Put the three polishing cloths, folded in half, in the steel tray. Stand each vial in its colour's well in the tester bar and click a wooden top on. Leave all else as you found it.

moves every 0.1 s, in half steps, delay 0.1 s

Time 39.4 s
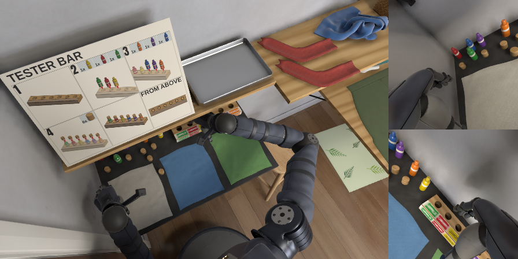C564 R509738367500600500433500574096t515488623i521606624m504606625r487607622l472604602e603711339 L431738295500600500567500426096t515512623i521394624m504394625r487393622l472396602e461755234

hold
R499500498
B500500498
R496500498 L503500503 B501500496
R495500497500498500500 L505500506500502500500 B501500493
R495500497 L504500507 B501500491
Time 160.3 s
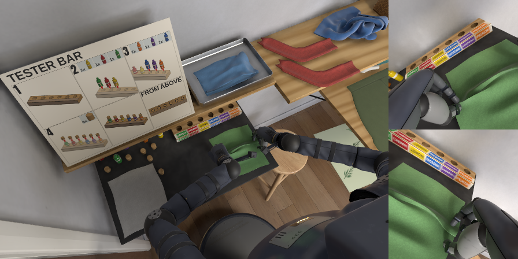C564 R575769364487599494459500591013t515527624i515567625m506543574r490540566l479539559e662696314 L534763346513599506541500409000t516463624i517448624m507455563r490457556l478458551e477695269

Rt502514496i502487496m501500497r500500497l501500497
R500504500t500504499i500497500m501500497r500500497
Rt501512496i501489496m500500497r500500497l501500498
Rt503525488i504477488m500500497r500500497l500500498
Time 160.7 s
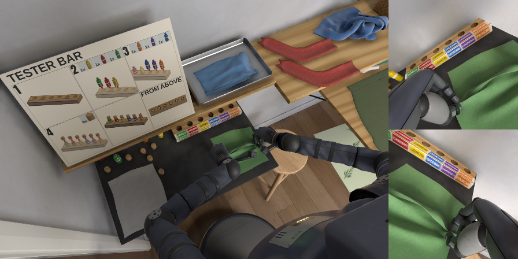C564 R575769364487599494459500591000t516538621i517554622m507543569r490540562l479539556e662696314 L534763346513599506541500409000t516463624i517448624m507455563r490457556l478458551e477695269

Rt503527487i505475487m500500497r500500497l500500498
Rm500500497l500500498
Rt504526488i505477488m500500497r500501498l500501498
Rt503523490i504480490l500501498
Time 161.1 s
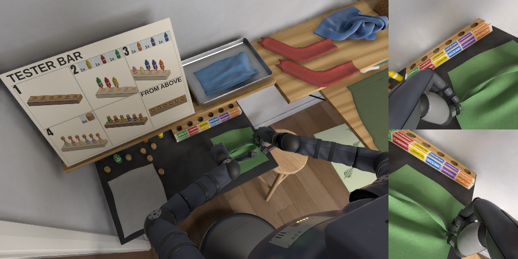C564 R575769364487599494459500591000t516539622i517553622m507543566r490539559l479539554e662696314 L534763346513599506541500409000t516463624i517448624m507455563r490457556l478458551e477695269

Rt502518494i503485494m500501498r500501498
Rt501512496i502489496r499501499l500501499
Rt499507498i499494498r499501499l500501499
Ri498494498m500501499r500501499
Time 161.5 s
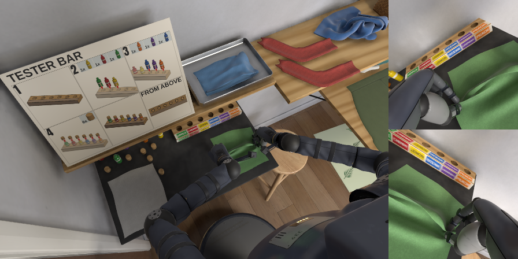C564 R575769364487599494459500591000t517539622i519553623m507544563r490541557l478541552e662696314 L534763346513599506541500409000t516463624i517448624m507455563r490457556l478458551e477695269

Rt500505499i500496499r500502499l500501499
Rt500503500i500498500
Rt500501500i499501500m500500501r500501501l500500501
Rt499500500i499501501m500499503r500500502l501499502
Rt499499500i499502501m500499504r500499503l501499503
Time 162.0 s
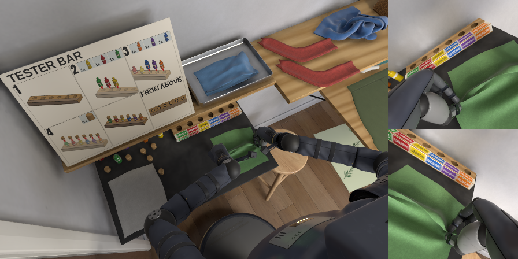C564 R574768364487599494459500591000t516538623i517554624m507545564r490543557l478541552e662696314 L534763346513599506541500409000t516463624i517448624m507455563r490457556l478458551e477695269

Rm500499504r500499503l501499503
Rt499499501i499502501m500499504r500499503l500499503
Ri499503501m500500504r500499503l500499503
Rr500499503
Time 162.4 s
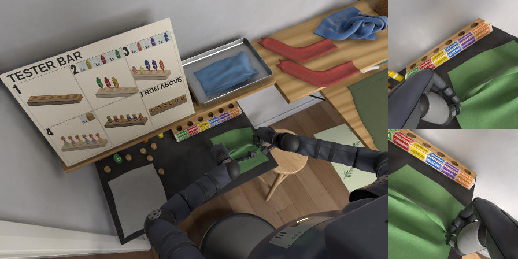C564 R575769364487599494459500591000t516536624i516554624m507543568r490541561l478540555e662696314 L534763346513599506541500409000t516463624i517448624m507455563r490457556l478458551e477695269

Rm500500502
Ri500502501m500500502r500500502l501500501
hold
Rl500500501
hold
Rm500500501
Rr500500501
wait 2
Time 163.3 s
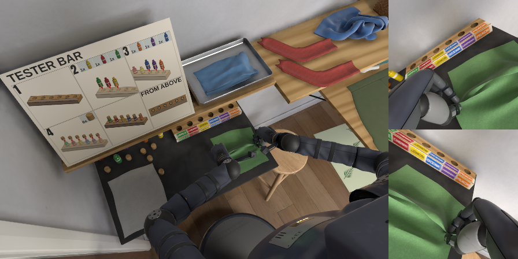C564 R575768364487599494459500591000t516536624i517554624m507544573r490541565l479539559e662696314 L534763346513599506541500409000t516462624i517448624m507455563r490457556l478458551e477695269

Rl501499501
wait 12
Rt500503499i500499500
Rt500508497i500495498m500500499r500500498l500501498
Rt500513496i501490496m500500497r500500497l500500497
Rt501514496i502489496
Ri502490496m500500497r500500497l501500498
Rt501513495i502489496m500500497r500500497l501501498
Rt501513495m500500497l501501498
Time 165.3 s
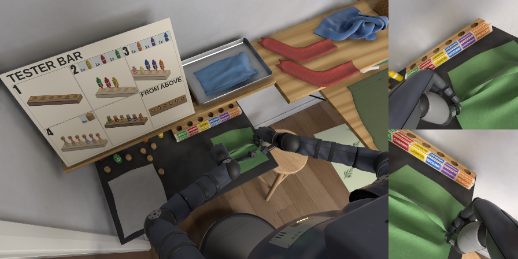C564 R575768364487599494459500591000t516538624i517553624m507544569r490541561l479539555e662696314 L534763346513599506541500409000t516463624i517448624m507455563r490457556l478458551e477695269

Rm500500497r500500497l500500498
Rm500500497l500500498
Rm500500497r499501497
Rl500501499
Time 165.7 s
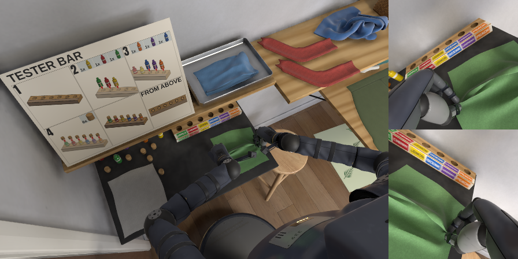C564 R575768364487599494459500591000t516538624i517553624m507544566r491540558l479540553e662696314 L534763346513599506541500409000t516463624i517448624m507455563r490457556l478458551e477695269

Rm500501498l500501499
R503502500r500501499l500501499
R503498500l500501499
R503494500r500502499
R500488500
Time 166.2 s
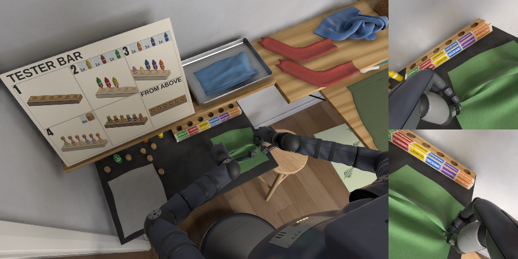C564 R575768364487599494459500591000t516538624i517553625m507545563r490542556l478541551e662696314 L534763346513599506541500409000t516463624i517448624m507455563r490457556l478458551e477695269

R499486498
R500484500
R501486502
R498486501 Lt501488496
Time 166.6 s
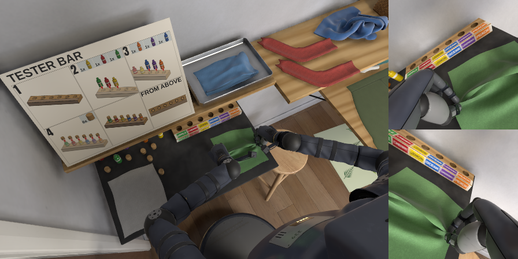C564 R575765364487599494459500591000t516538624i517553625m507545563r490543556l478542551e663695315 L534763346513599506541500409000t516462624i517448624m507455563r490457556l478458551e477695269

R498488501
R500492500
hold
hold
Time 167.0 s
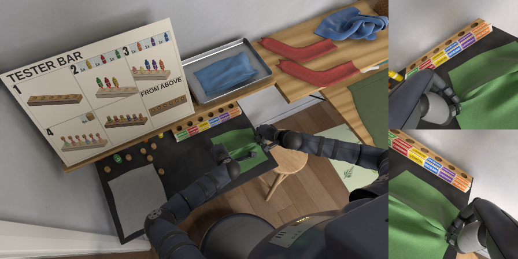C564 R575763364487599494459500591000t516538624i517553625m507545563r490543556l478542551e664694315 L534763346513599506541500409000t516462624i517447624m507455563r490457556l478458551e477695269

hold
hold
hold
hold
R500492500 L500492500
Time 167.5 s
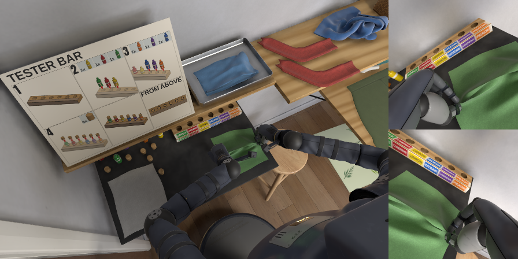C564 R575763364487599494459500591000t516538624i517553625m507545563r490543556l478542551e664694315 L534763346513599506541500409000t516462624i517447624m507455563r490457556l478458551e477695269

R500482500 L500482500
R498474501 L500472500
R498468501 L499468498
R501466502 L499466498
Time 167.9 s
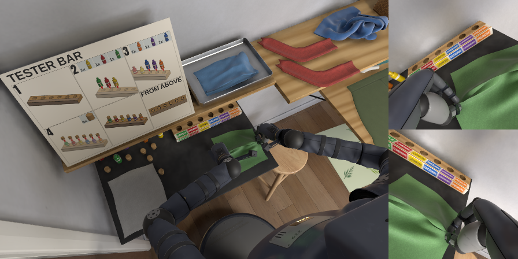C564 R575759364487599494459500591000t516538624i517553625m507545563r490543556l478542551e665692316 L534759346513599506541500409000t516462624i517447624m507455563r490457556l478458551e476694269

R501466502 L500466500
R497466500 L498466501
R497466500 L497466500e488484507
R497468500 L496468498e488484507
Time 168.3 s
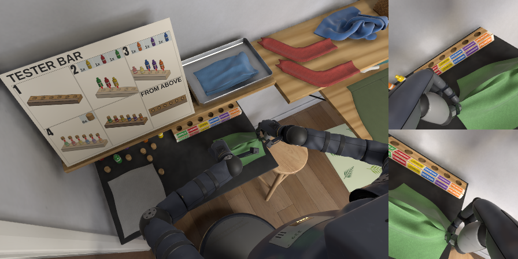C564 R575751365487599494459500591000t516538624i517553625m507545563r490543556l478542551e667689318 L533751346513599506541500409000t516462624i517447624m507455563r490457556l478458551e473691271

R493468498501500502500 L493468498e488486505
R492466499 L492466496501498502500e487488500
R490466498503498500500 L492466496e487488500
R490468498 L492466496
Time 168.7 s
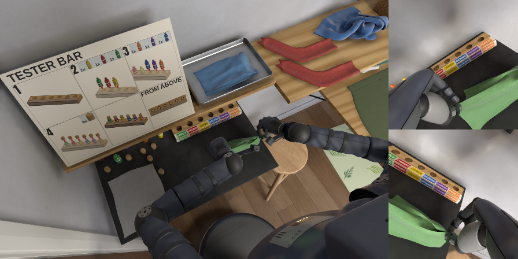C564 R573743365487599495459499591000t516538624i517553625m507545563r490543556l478542551e667688320 L532743345512599507542501409000t516462624i517447624m507455563r490457556l478458551e471688271

R490468498 L492468496
R490466498 L492468496501500502500
R492468499501498502500 L492468496503500500500
R493470498e500490513 L493470498503498500500
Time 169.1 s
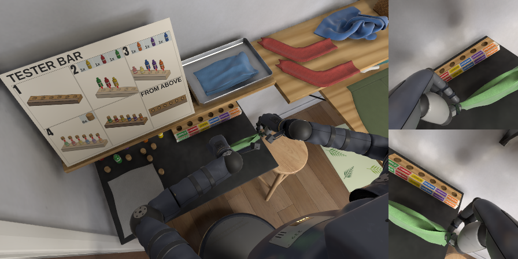C564 R571737364487599496458498591000t516538624i517553625m507545563r490543556l478542551e666687321 L530737345512599507542502409000t516462624i517447624m507455563r490457556l478458551e469687271

R493474498e499492511 L493474498
R493480498503500500500e497496505 L493480498
R494486500 L494486500
R497492500 L499492498
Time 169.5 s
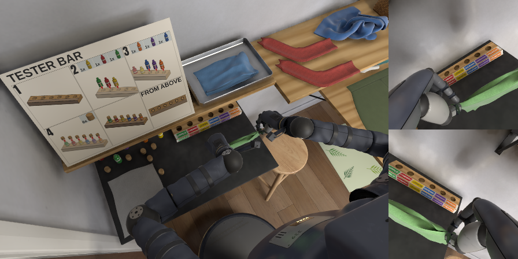C564 R570731364486599497457497590000t516538624i517553625m507545563r490543556l478542551e666686323 L528731344511599509543503410000t516462624i517448624m507455563r490457556l478458551e467685271

R499496498
hold
hold
hold
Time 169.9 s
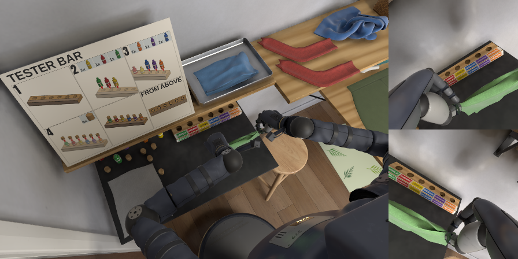C564 R569730364486599498457496590000t516538624i517553625m507545563r490543556l478542551e666686323 L528730344511599509543503410000t515462624i517448624m507455563r490457556l478458551e466684271

hold
hold
hold
hold
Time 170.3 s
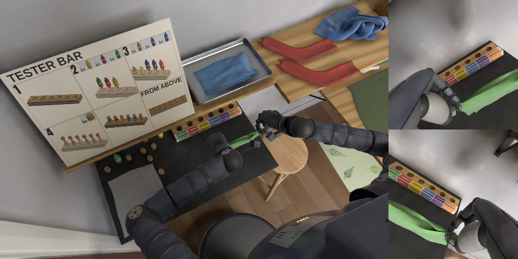C564 R569730364486599498457496590000t516538624i517553625m507545563r490543556l478542551e666686323 L528730344511599509543503410000t515462624i517448624m507455563r490457556l478458551e466684271

hold
R498486501 L497486500503500500500
R496470501503500500500 L496470501504500502500
R494454502504498502500 L493454501504498502500e489480509
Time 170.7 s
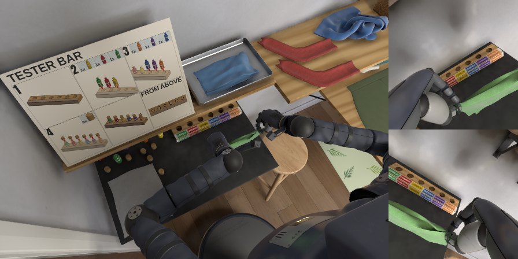C564 R569727364486599498457495590000t516538624i517553625m507545563r490543556l478542551e665685324 L528727344511599510543505410000t515462624i517448624m507455563r490457556l478458551e466683271

R494444502507498502500 L494446500507498502500e488476510
R494442502507500502500 L493442501507500502500
R491442502507500502500 L493442501505500503500
R491440502507498502500 L494440502505498503500
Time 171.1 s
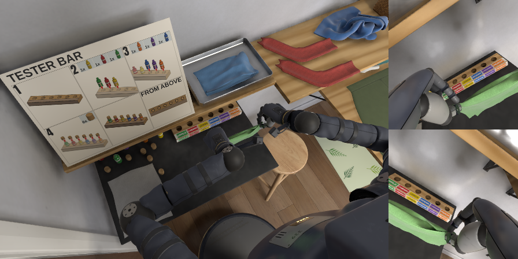C564 R568716365484599503457491590000t516538624i517553625m507545563r490543556l478542551e665683326 L526716345510598515543509410000t515462624i517448624m507455563r490457556l478458551e464680272

R493440504507498502500 L494440502507498502500
R495442504507500502500 L494440502507500502500e491474511
R497442503507500502500 L495442504507500502500e493472514
R497440503508500504500 L498442504508500504500e497474515
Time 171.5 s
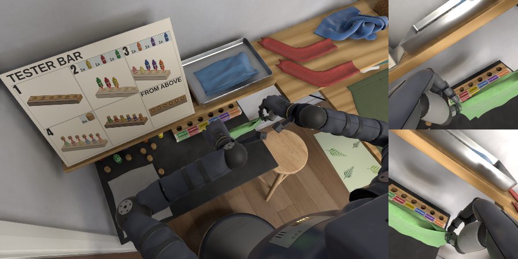C564 R566703366483598508457485589000t516538624i517553625m507545563r490543556l478542551e663681330 L525703345508598520544515411000t515462624i517448624m507455563r490457556l478458551e462675275

R498440504509500505500 L498442504509500505500e497474515
R500442506509500505500 L500440506509500505500
R500442503507498505500 L501440504508500504500
R500440506508500504500 L501442504507500505500
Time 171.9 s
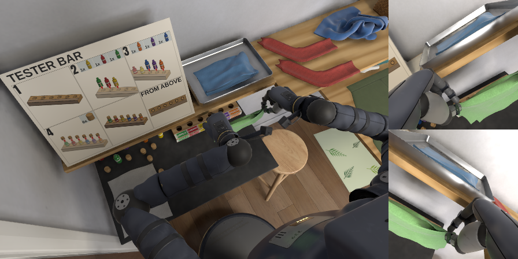C564 R566688367479596515457477587000t516538624i517553625m507545563r490543556l478542551e662677334 L525688347504596527543523413000t515462624i517448624m507455563r490457556l478458551e462668279

R500442506508500504500 L501442504509500505500
R500442506509500505500 L500442506509500505500e500468516
R501440504509500505500 L500440506508500504500e500464516
R501440504508500504500 L500440506508500504500e503466516
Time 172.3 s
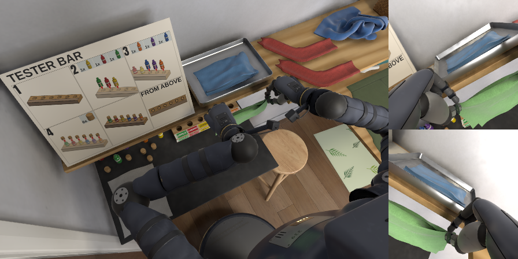C564 R565676368476595521458470586000t516538624i517553625m507545563r490543556l478542551e661675337 L525676348501594533542530414000t515462624i517448624m507455563r490457556l478458551e462663282

R500442506508500504500 L501442507508500504500
R499442508507500505500 L501442507508500504500
R499440508507500505500 L501442507507500505500
R501442507508500504500 L501442507507500505500
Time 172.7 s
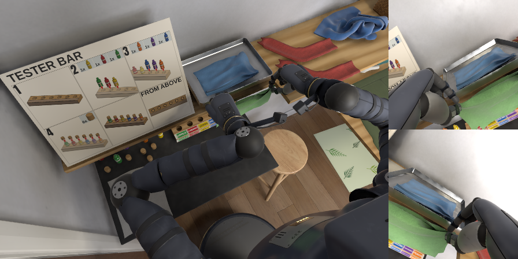C564 R565663370473592527459464584000t516538624i517553625m507545563r490543556l478542551e658671341 L525663350499592539541536416000t515462624i517448624m507455563r490457556l478458551e463656285

R501442507508500504500e490474519 L501442507508500504500
R502442509508500504500 L499442508508500504500
R501444510508500504500 L501444510508500504500e503460510
R496450514508500504500 L499450514509500505500
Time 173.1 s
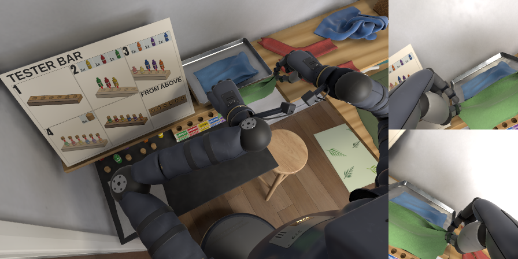C564 R566650372471590533460457581000t516538624i517553625m507545563r490543556l478542551e655666346 L525650352496590544540542419000t515462624i517448624m507455563r490457556l478458551e464649288

R493454519507500505500 L494454521508500504500
R489464530 L488464529504500502500
R484472537 L484472537
R479482544 L480482545499500498500
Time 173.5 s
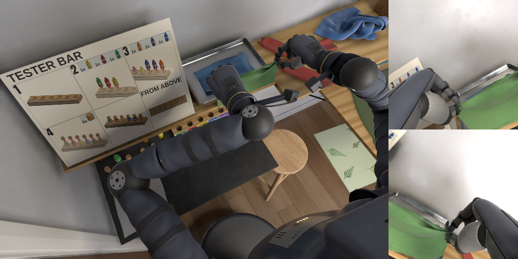C564 R563640379469588536461454580000t516538624i517553625m507545563r490543556l478542551e649662350 L522640359494587548539546421000t515462624i517448624m507455563r490457556l478458551e465642290

R477488551499500498500 L476488549
R476494552 L476492552499500498500
R476496552499500498500 L474496553
R474500553 L474500553499500498500e501492502
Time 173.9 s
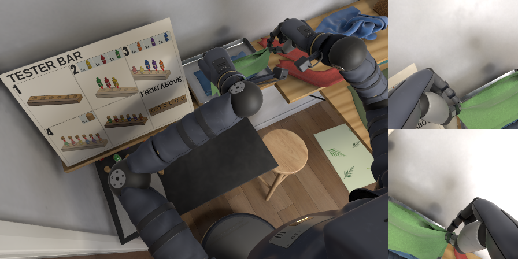C564 R558638390470589534460456580000t516538624i517553625m507545563r490543556l478542551e642661353 L517638370495588546540545420000t515462624i517448624m507455563r490457556l478458551e466641291

R474502553498500501500 L474502553
R474504553497500500500 L473504552499500498500
R474504553 L473506552
R473504552500500500500 L473506552499500498500
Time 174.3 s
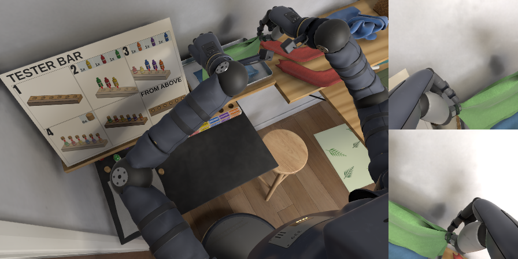C564 R552639402470590532460457581000t516538624i517553625m507545563r490543556l478542551e635661356 L511639382495589545540543419000t515463624i517448624m507455563r490457556l478458551e467640292

R474506550499500498500 L473506552
R474508550 L476508552499500498500
R474512550499502498500 L476512549
R478516545 L478514545500500500500
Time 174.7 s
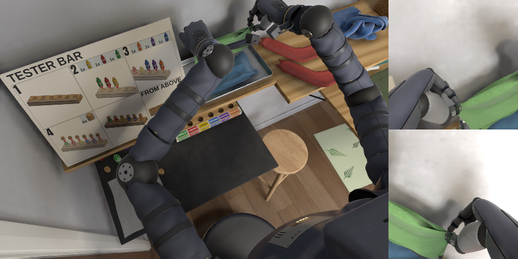C564 R547641412471591531459459582000t516538624i517553625m507545563r490543556l478542551e630660357 L506641393496590543541541418000t515463624i517448624m507455563r490457556l478458551e470640294

R482516538e486496502 L480516538e511496507
R488514529501500502500 L485514528
R490510519 L491510518
L496506508
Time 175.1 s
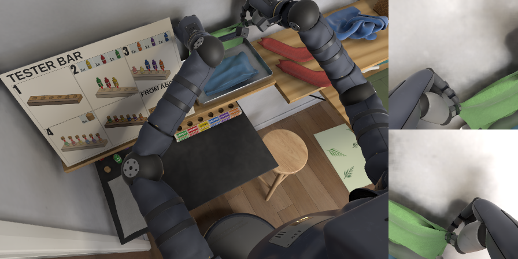C564 R543645421471591531459459582000t516538624i517553625m507545563r490543556l478542551e625659358 L502644401496590543540541418000t515463624i517448624m507455563r490457556l478458551e473640295

R498500501
hold
hold
L499500498
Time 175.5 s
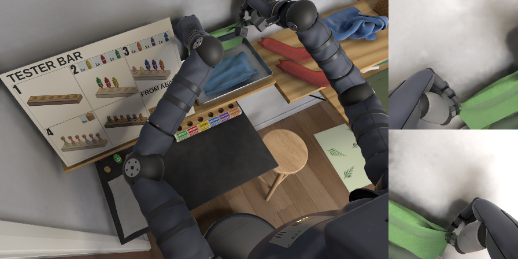C564 R543645421471591531460459582000t516538624i517553625m507545563r490543556l478542551e625659358 L502644401496590543540541418000t515463624i517448624m507455563r490457556l478458551e473640296

hold
hold
hold
hold
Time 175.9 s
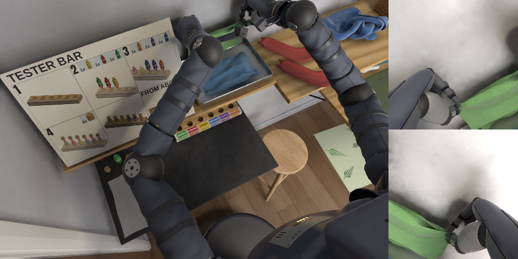C564 R543645421471591531460459582000t516538624i517553625m507545563r490543556l478542551e625659358 L502645401496590543540541418000t515463624i517448624m507455563r490457556l478458551e473640295

hold
hold
hold
hold
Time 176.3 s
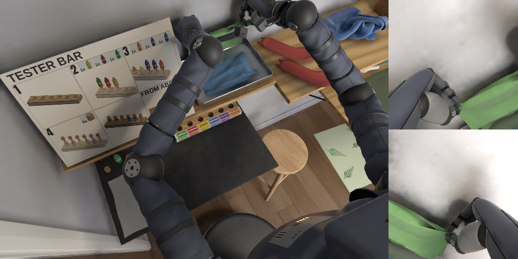C564 R543645421471591531460459582000t516538624i517553625m507545563r490543556l478542551e625659358 L502645401496590543540541418000t515463624i517448624m507455563r490457556l478458551e473640295

hold
hold
hold
hold
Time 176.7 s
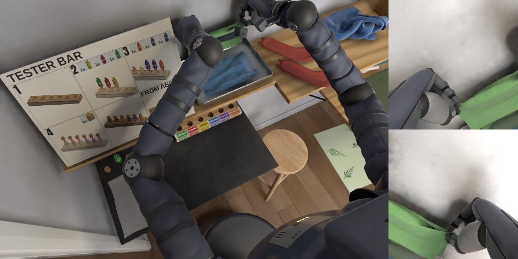C564 R543645421471591531460459582000t516538624i517553625m507545563r490543556l478542551e625659358 L502645401496590543540541418000t515463624i517448624m507455563r490457556l478458551e473640295

hold
hold
hold
hold
